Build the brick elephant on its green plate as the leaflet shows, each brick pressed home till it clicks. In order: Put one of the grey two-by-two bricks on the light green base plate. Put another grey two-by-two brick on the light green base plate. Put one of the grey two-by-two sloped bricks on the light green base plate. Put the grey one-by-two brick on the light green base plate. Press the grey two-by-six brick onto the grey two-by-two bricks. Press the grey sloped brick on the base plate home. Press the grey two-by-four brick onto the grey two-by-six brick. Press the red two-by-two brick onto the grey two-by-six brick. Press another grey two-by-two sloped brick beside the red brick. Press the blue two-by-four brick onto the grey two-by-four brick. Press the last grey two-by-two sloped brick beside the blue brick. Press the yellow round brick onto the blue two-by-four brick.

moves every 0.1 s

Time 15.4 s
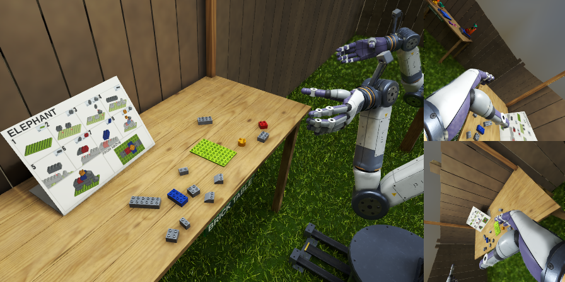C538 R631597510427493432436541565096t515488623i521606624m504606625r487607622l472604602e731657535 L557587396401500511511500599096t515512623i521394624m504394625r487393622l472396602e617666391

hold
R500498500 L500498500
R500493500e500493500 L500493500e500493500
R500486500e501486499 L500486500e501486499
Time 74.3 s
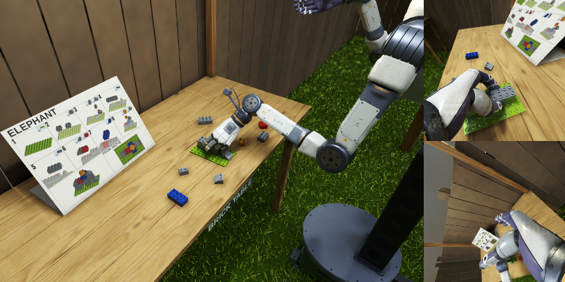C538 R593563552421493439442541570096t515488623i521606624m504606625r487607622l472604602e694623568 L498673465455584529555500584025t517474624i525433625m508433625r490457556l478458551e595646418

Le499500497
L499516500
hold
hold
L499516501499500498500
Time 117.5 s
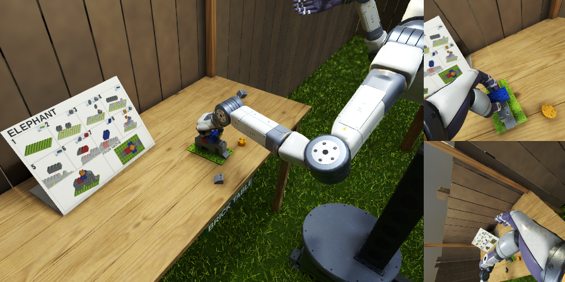C538 R592563552421493439442541570096t515488623i521606624m504606625r487607622l472604602e694623568 L501660463515596525582502443026t514474624i523434625m506433625r490458556l478458551e567612374

L500501499
L500502500
L502502502
L503501503
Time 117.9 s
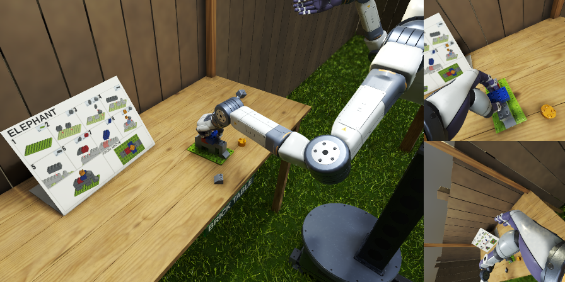C538 R592563552421493439442541570096t515488623i521606624m504606625r487607622l472604602e694623568 L501661463516595526583501444026t514474624i523434625m506433625r490458556l478458551e567613374

L503501501
L501501499
L498502499
L496502501
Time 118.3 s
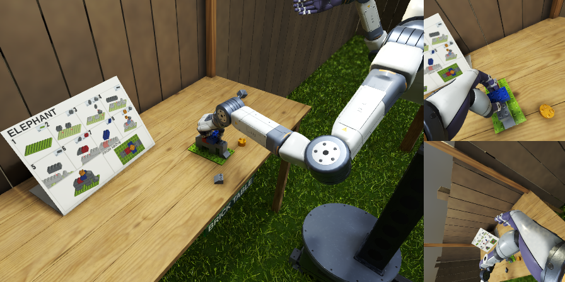C538 R592563552421493439442541570096t515488623i521606624m504606625r487607622l472604602e694623568 L501661463516595526583501444026t514474624i523434625m506434625r490458556l478458551e568613374

L498503501
L500505500
L501507499t504468488i498516495r500499499
L501510499
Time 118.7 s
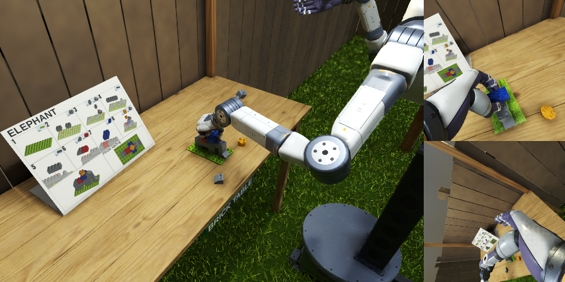C538 R592563552421493439442541570096t515488623i521606624m504606625r487607622l472604602e694623568 L501661463516595526583502444026t514474624i523434625m506434625r490458556l478458551e568613375

L501512499
L501512499
L501512499
hold
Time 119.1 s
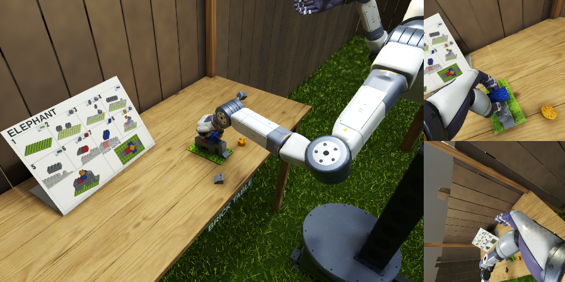C538 R593563552421493439442541570096t515488623i521606624m504606625r487607622l472604602e694623568 L501662463515595527583503444025t515474624i523434625m506434625r490457556l478458551e568614375

hold
L500506500t503476492i499512496m500512495
L500501500t501492498i500504499m500504499
L500499500t500501500i500499500m500499500
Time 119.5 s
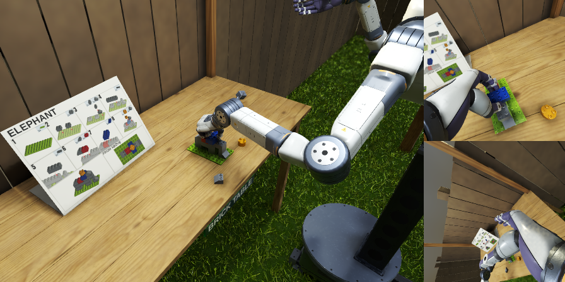C538 R592563552421493439442541570096t515488623i521606624m504606625r487607622l472604602e694623568 L501662463516595526583501444027t515475624i524433625m506433625r490457556l478458551e568613375

L500498500t500503500i500497500m500497500
L501496500t500504500i500495500m500495500
L500493500t500502500i500497500m500497500r500501502l500501501
L500485499t500504500i500496500m500496500r500502504l500501504
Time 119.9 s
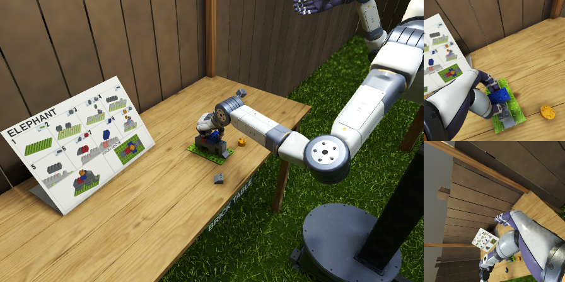C538 R592563552421493439442541570096t515488623i521606624m504606625r487607622l472604602e694623568 L501660463516595526583501444035t514479624i524429625m506429625r490458557l478459551e567613375

L500478496500501500500t500504500i500496500m500496500r500501503l500501503
L501477487500508499500r500501506l501501505
L502482478500516499500i500497500m500497500l500500503
L501491471501519499500l500500503
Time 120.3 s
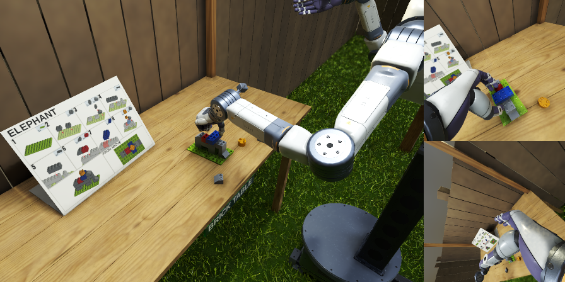C538 R592563552421493439442541570096t515488623i521606624m504606625r487607622l472604602e694623568 L502651457520595523574501433043t514482624i524424625m506424625r490459563l478460556e566605370

L501500468501519499500t501502500i500498500m500497500r500500502
L502505467501520499500r500500502l500500502
L502507468501520499500
L502509468501520499500r500500502
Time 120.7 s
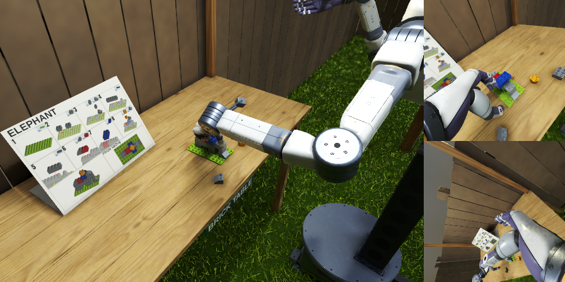C538 R592563552421493439442541570096t515488623i521606624m504606625r487607622l472604602e694623568 L503653443527595518552501414047t515484624i524423625m506422625r490459565l478460559e567602366

L502512468500520499500l501501501
L502516470500520500500
L502520473500519500500
L502525478499519499500
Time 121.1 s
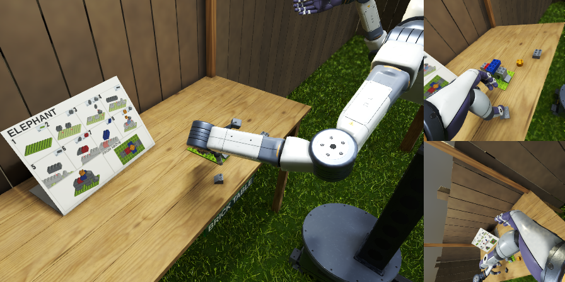C538 R592563552421493439442541570096t515488623i521606624m504606625r487607622l472604602e694623568 L504661430532594510526501403047t515484624i524423625m506422625r490459566l479461559e566604369

L501528483499519499500
L500526490500517499500
L500523494500513500500
L500515497499508500500
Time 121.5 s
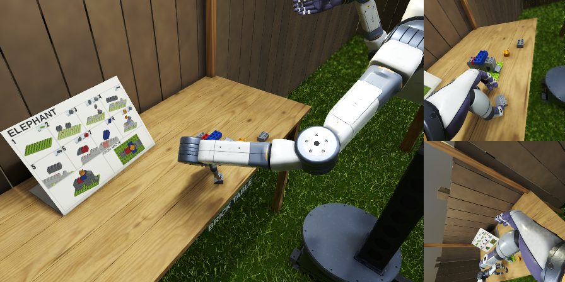C538 R592563552421493439442541570096t515488623i521606624m504606625r487607622l472604602e694623568 L504671426534594502504501400047t515484624i524423625m506422625r490459566l479461559e561609378

L501508498499503500500
L500503500
hold
hold
L500500500
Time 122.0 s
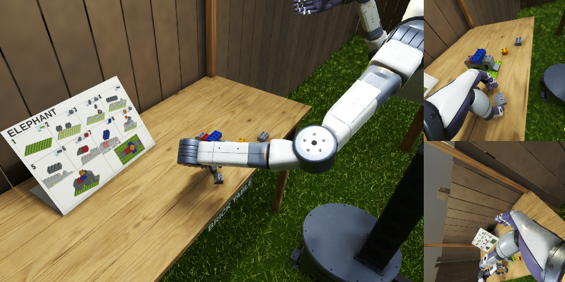C538 R592563552421493439442541570096t515488623i521606624m504606625r487607622l472604602e694623568 L504672425534594501503500400047t515484624i524423625m506422625r490459566l479461559e560609380

hold
hold
L500508500
L501516500t500495500i500505500m500504500
L501517500
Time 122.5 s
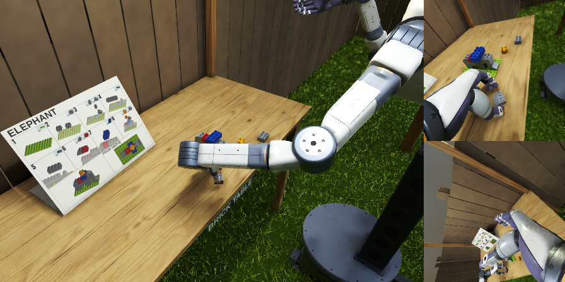C538 R592563552421493439442541570096t515488623i521606624m504606625r487607622l472604602e694623568 L505676425534594501503500400045t515483624i524424625m506423625r490459566l479461559e560611381

L500512500i500505500m500504500
L500507501t500497500i500504500m500504500
Lt500497500i500504500m500504500
Lt500497500i500504500m500504500
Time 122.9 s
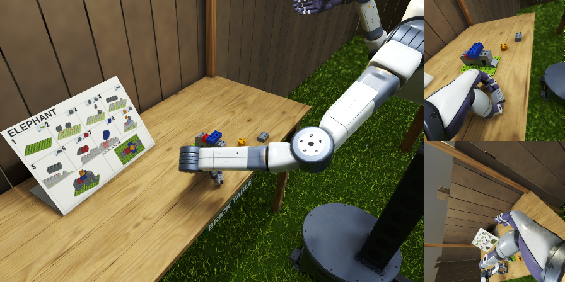C538 R592563552421493439442541570096t515488623i521606624m504606625r487607622l472604602e694623568 L505679426534594502503501400034t515478624i524430625m506428625r490459566l479461559e560612383

Lt500497500i500504500m500504500
L500500499t500497500i500504500m500504500
Lt500501500i500499500m500504500
L500500499i500499500m500504500
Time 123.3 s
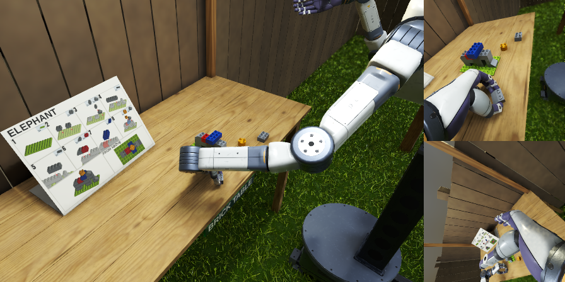C538 R592563552421493439442541570096t515488623i521606624m504606625r487607622l472604602e694623568 L505679425534594501503500400030t515477624i524433625m506432625r490459566l479461559e560612382

L500500499t500494499i499504499m500502499
Lt501479495i499511497m500506497r500500497l500500498
Lt503468490i498516496m500512495
Lt503467488i498517495m499514494r500500497l501500497
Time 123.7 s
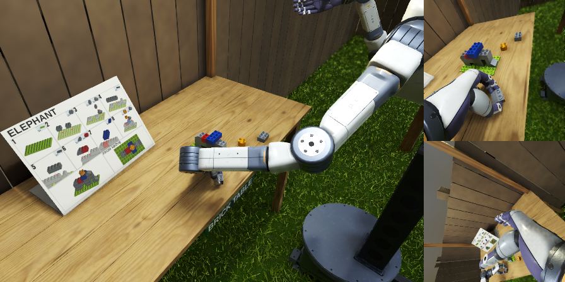C538 R592563552421493439442541570096t515488623i521606624m504606625r487607622l472604602e694623568 L505679425534594501503500400026t515475624i524434625m506433625r490459564l479461558e560612382

Lm499515494r500500497
L500496500500499500500i497518494l501499498
L500488500500497500500t504468488r500500497l500500498
L500483500500493500500l500500498
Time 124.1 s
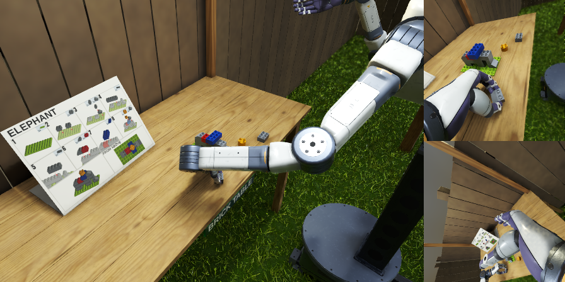C538 R592563552421493439442541570096t515488623i521606624m504606625r487607622l472604602e694623568 L505677425534594502505500400026t515474624i523434625m506433624r491460561l479460555e561611380

L500483500500487500500r499500497l500500498
L501486501500482500500
L501486501500480500500r500499497l500499498
L501487501501480500500
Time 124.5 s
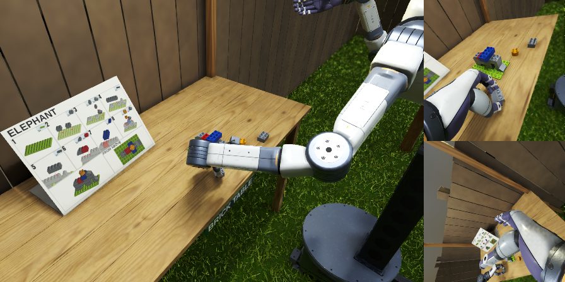C538 R592563552421493439442541570096t515488623i521606624m504606625r487607622l472604602e694623568 L505670426533594509528500404026t515474624i523434625m506433624r490460558l479460553e567608371

L500487500501481500500
L500488500500481500500r499499499l500499499e516489479
L501487501500481500500e515488480
L501487502500480500500e516490482
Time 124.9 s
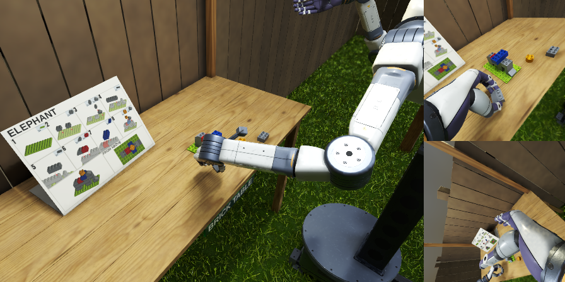C538 R592563552421493439442541570096t515488623i521606624m504606625r487607622l472604602e694623568 L505665426529594519554500416026t515474624i523434625m506433624r490458556l478459551e574604362

L502487502500480500500r500498499e516492484
L502488503500481500500e514490485
L502489505501481500500
L502489506501480500500
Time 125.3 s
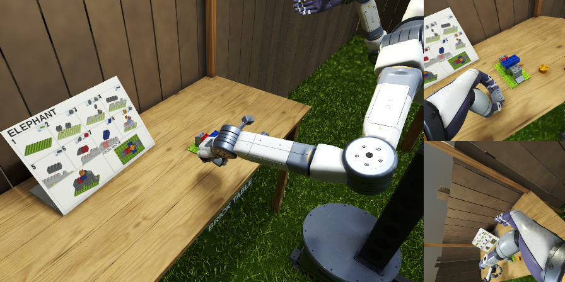C538 R592563552421493439442541570096t515488623i521606624m504606625r487607622l472604602e694623568 L505659428522594526576501435026t515474624i523434625m506434624r490457556l478459551e580600355

L503490507500480500500
L503491508500481500500
L503492510500481500500
L504493511500480499500
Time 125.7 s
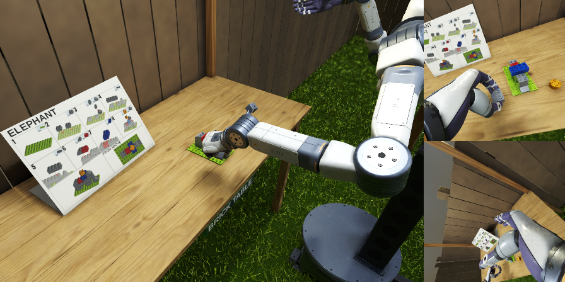C538 R592563552421493439442541570096t515488623i521606624m504606625r487607622l472604602e694623568 L506655432513594531591501458026t515474624i523434625m506434624r490457556l478459551e583598353

L504494511500480499500
L503494511500480500500
L503495512500480500500
L504497512500480500500
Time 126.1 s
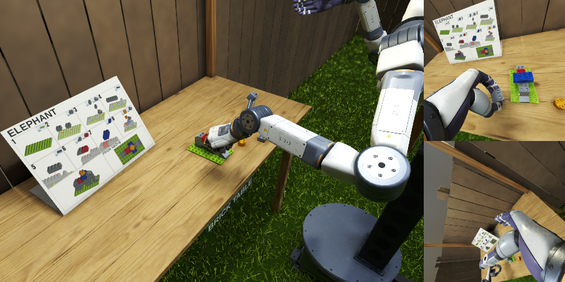C538 R592563552421493439442541570096t515488623i521606624m504606625r487607622l472604602e694623568 L507653436504594534599500486026t515474624i523434625m506434624r490457556l478459551e586606355

L504498512500481500500
L504498513500481500500
L503497513500480500500
L503497513500480500500
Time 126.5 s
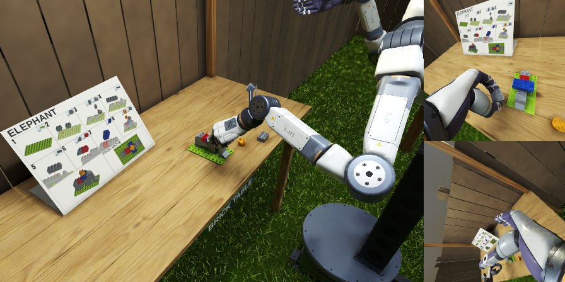C538 R592563552421493439442541570096t515488623i521606624m504606625r487607622l472604602e694623568 L509652442494594534599501515026t515474624i523434625m506434624r490457556l478459551e587617363

L504498513500481500500
L504499514500481500500
L504499514500481500500
L504500513500481500500
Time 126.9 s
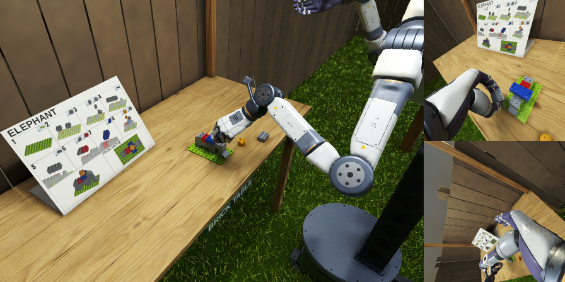C538 R592563552421493439442541570096t515488623i521606624m504606625r487607622l472604602e694623568 L510651447485594531591501542026t515474624i523434625m506434624r490457556l478459551e585627375

L504501513500480500500
L503502514499481500500
L502503514499481500500
L501505513500481500500e494512535
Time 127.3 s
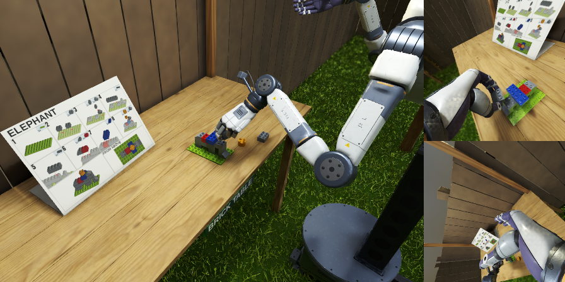C538 R592563552421493439442541570096t515488623i521606624m504606625r487607622l472604602e694623568 L511651453476594525575501567026t515474624i523434625m506434624r490457556l478459551e582635390

L501508510500481500500e496510532
L499511508500484500500e498508527
L498515507500490500500
L497516505500495500500
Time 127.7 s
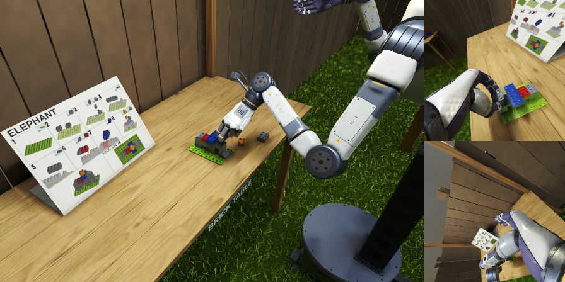C538 R592563552421493439442541570096t515488623i521606624m504606625r487607622l472604602e694623568 L510656457471594519558501582026t515474624i523434625m506434624r490457556l478459551e581638401

L498514503
L498510502
L498506501
L499504500
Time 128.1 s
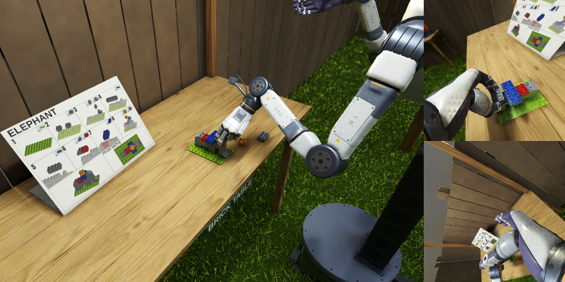C538 R592563552421493439442541570096t515488623i521606624m504606625r487607622l472604602e694623568 L509661458470594519556501583026t515474624i523434625m506434624r490457556l478459551e582639403

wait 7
L500500501
hold
hold
hold
L499500501501499501500
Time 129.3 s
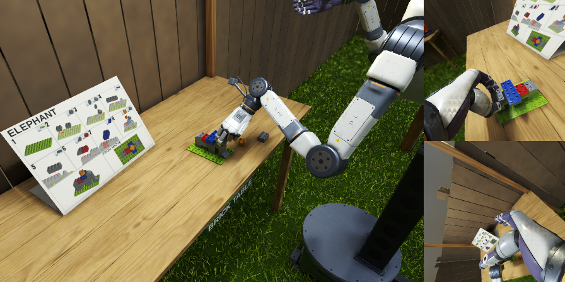C538 R592563552421493439442541570096t515488623i521606624m504606625r487607622l472604602e694623568 L509661458470594519556501583026t515474624i523434625m506434624r490457556l478459551e583639403

L498501501502498501500
L498502501
L499503501
L498502502500500501500
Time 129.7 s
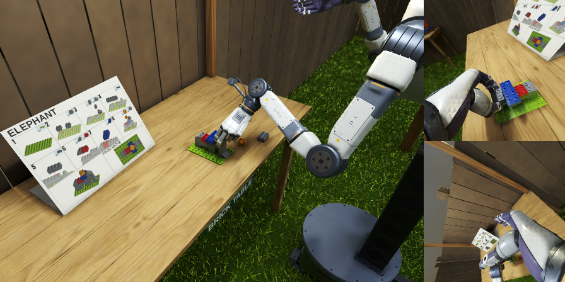C538 R592563552421493439442541570096t515488623i521606624m504606625r487607622l472604602e694623568 L509662458469593520555500583026t515474624i523434625m506434624r490457556l478459551e583640404

L497501503
L499501502
L502502501m499514495
L501502499
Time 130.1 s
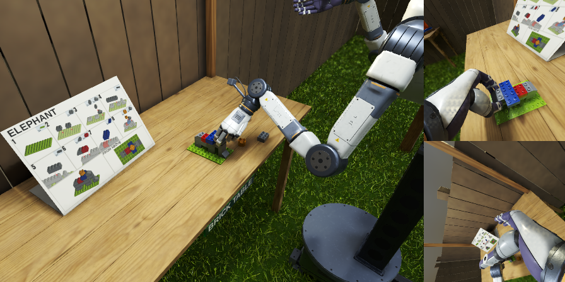C538 R592563552421493439442541570096t515488623i521606624m504606625r487607622l472604602e694623568 L508662459468593520555501584026t515474624i523434625m506433625r490457556l478459551e583640404

L499502497
L499503497
L500505499
L500507500
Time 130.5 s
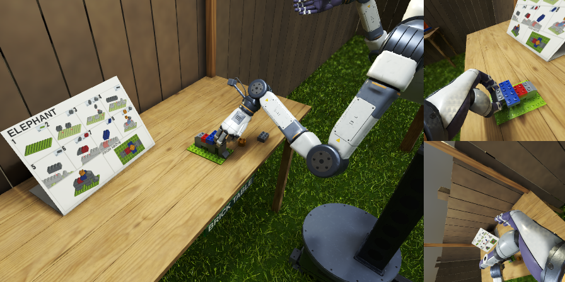C538 R592563552421493439442541570096t515488623i521606624m504606625r487607622l472604602e694623568 L508662458468593520555501583026t515474624i523434625m505434625r490457556l478459551e583640404

L500510500
L500512500
L500512500
hold
